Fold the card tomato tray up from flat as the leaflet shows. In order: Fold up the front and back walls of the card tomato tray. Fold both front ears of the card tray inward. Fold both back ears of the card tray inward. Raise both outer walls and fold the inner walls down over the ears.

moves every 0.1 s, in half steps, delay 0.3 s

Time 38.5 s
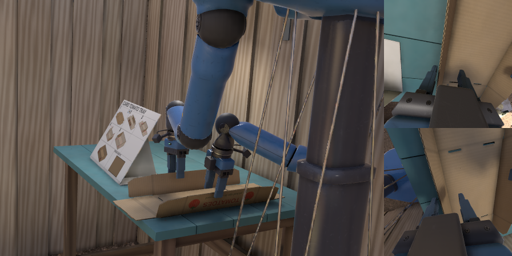C510 R523615612490598515449482584051e603577581 L489615652504600493552492415052e504561578

R528486599 L459492480503498503500
R525494606498502499500 L465496484504498501500
R525498606496504499500 L471498487
R523498606 L473498485501498503500
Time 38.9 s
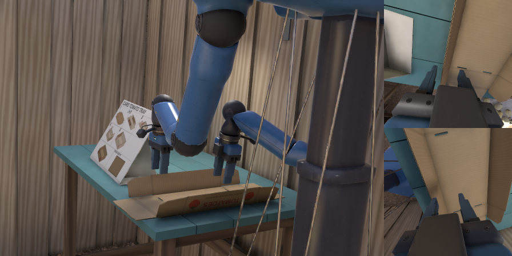C510 R530607627492599512451486586051e601577583 L475610646499600501554501416052e500565571

R521498605499502497500 L476498484501498503500
R522500603499502497500 L475498486502498501500
R522502603499502497500 L475498486502498501500
R522502605497502497500 L473500485502498501500
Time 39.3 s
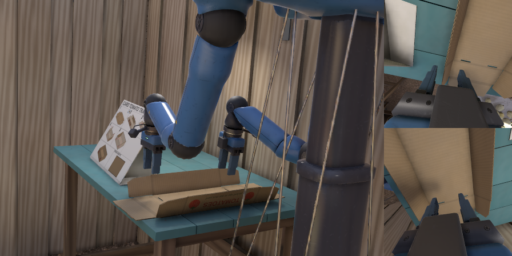C510 R535607650493599510452488587051e595576591 L468610643498600503555503417052e498566568

R522504605497502497500 L473500485502498501500
R521508600497502497500 L475498486502498501500
R518510580497502497500 L481498488501498503500
R512508556498502499500 L486500492
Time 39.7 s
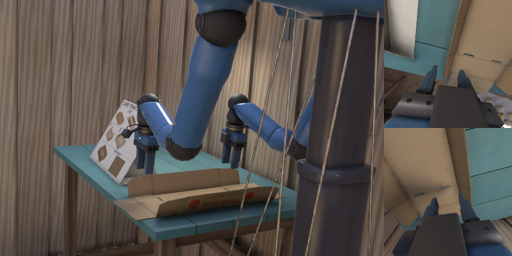C510 R540607672495600507453492588051e589572605 L463610640498600504556505418052e497567566

R508504529 L493500495
R503500510
hold
hold
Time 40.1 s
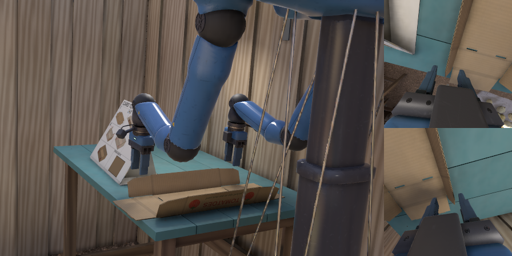C510 R543609688496600504454495589051e586566617 L459610638497600505557506418052e496568564

R492530510496500494483 L497528501495494496482
R487556516490502492460 L497554503490490492460
R493546506493510495460 L501548498491484495460
R504524491498518499460 L508524490496480499460
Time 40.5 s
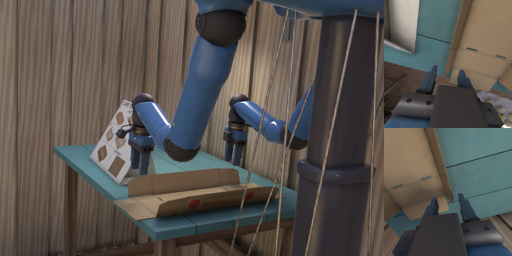C510 R543610689497600504454495589051e586565618 L459610637497600505558506418052e496568564

R511508478500526500470 L515506482502474501465
R513498473502532501500 L519496478502466501500
R511496472502536501500 L520496476500462500500
R508498475500538500500 L517502483500462500500
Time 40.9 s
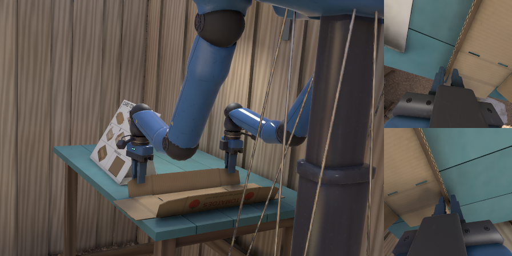C510 R542619689501600500463500593011e583563621 L459619637500600500568499427014e495567566

R505500482498540499500 L513502488500462500500
R502500484500540500500 L514500491500460500500
R502498484500538500500 L514500491500460500500
R501498481500538500500 L516498493499460502500
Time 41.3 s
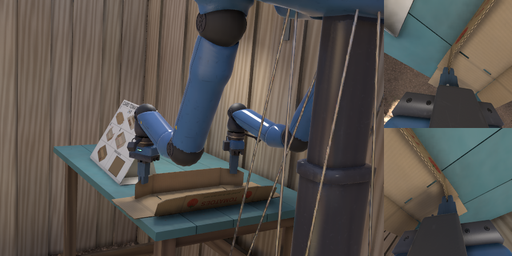C510 R544618683500600500490500599002e586567616 L464618632500600500585500448002e498569561

R498498482500540500500 L516498493497460501500
R496500483500540500500 L517500496498462499500
R495500485500538500500 L516502498500462500500
R493500484502538501500 L516500498500460500500
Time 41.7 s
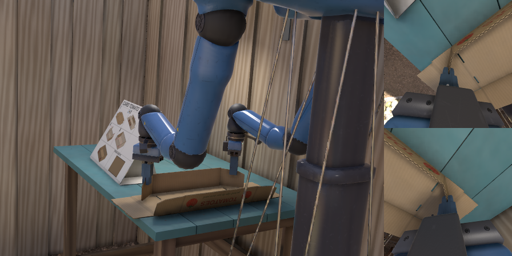C510 R544618680501600500515500599002e587568613 L467618631500600501596500472002e500571559

R493500484502538501500 L517498500500460500500
R492498486500540500500 L517500500500462500500
R490500487500540500500 L516500502498462499500
R490500487500538500500 L516500502498462499500
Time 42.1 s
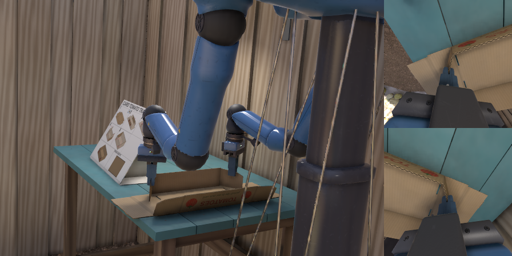C510 R543618676501600500547500588002e587569610 L471618630500600500600500505002e501572557

R488500487502538501500 L518500505500462500500
R487500489502538501500 L517500507500462500500
R487500490502538501500 L516500508501462498500
R485500490502538501500 L514498508501462498500
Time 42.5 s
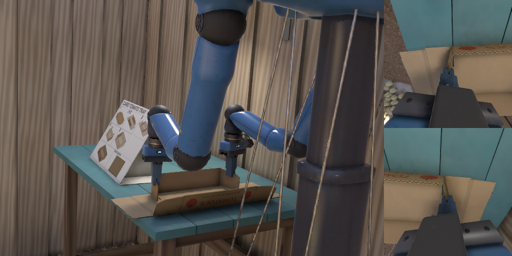C510 R541618673501600500568500573002e587570609 L474618631500600500595500530002e503572557

R484500492502538501500 L513498510500462500500
R483500493499538502500 L513500511498462499500
R483500493499538502500 L513500511499462497500
R482500495502538501500 L513498511501462498500
